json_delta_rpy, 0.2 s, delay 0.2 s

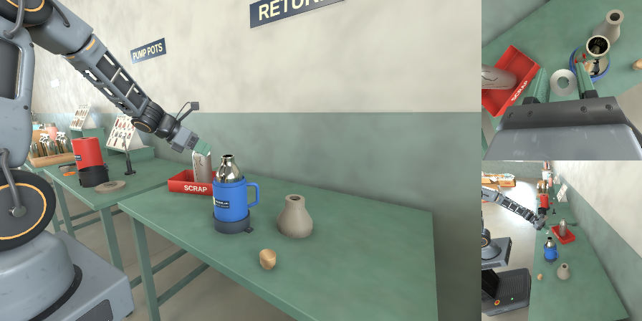R 533 18 258, 69 -42 -58, -52 -85 0, 45. Camera 21 -468 399, 80 54 -26, 55 -84 -4

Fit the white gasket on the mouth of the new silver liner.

{"arm": {"position": {"x": -8.7, "y": -15.0, "z": 8.9}, "rotation": {"roll": -0.2, "pitch": -0.1, "yaw": -0.7}, "grip": 0.43}}
